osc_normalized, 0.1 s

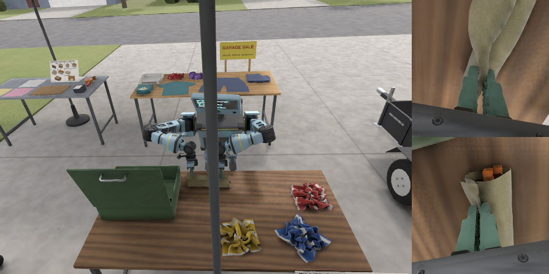R 455 -193 90, 18 1 -98, -98 -2 -18, 2. L 463 8 91, 19 1 -98, -98 1 -19, 8. Base. Camera 1729 17 1265, -83 -6 -56, -5 100 -5

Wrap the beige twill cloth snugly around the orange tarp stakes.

[-0.068, 0.000, -0.052, 0.003, -0.060, 0.000, 0.94, -0.067, -0.001, -0.052, 0.003, -0.048, -0.001, 0.89, 0.000, 0.000, 0.000]
